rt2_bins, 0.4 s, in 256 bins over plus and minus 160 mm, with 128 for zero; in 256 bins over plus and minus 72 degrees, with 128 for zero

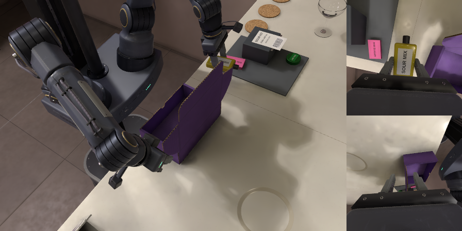R 489 -248 184, -2 53 -85, -100 6 5, 50. L 429 194 124, 21 3 -98, 15 -99 1, 55. Base. Camera 833 -559 940, -40 46 -79, 82 56 -10

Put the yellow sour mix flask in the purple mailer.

0 128 128 128 128 128 128 139 114 88 126 127 128 110 149 128 128 128
